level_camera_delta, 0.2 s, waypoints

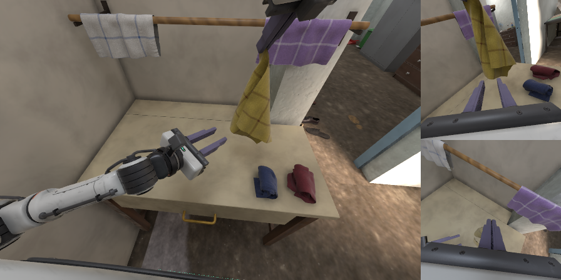R 129 136 424, -13 79 59, 95 -8 31, 2. L 22 365 336, 64 32 70, 67 22 -71, 36. Base. Head 6 49. Camera 1358, 0 75 66, 100 0 0

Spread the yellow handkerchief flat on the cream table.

R500499501501492493498 L503504499497497488500 B500500500
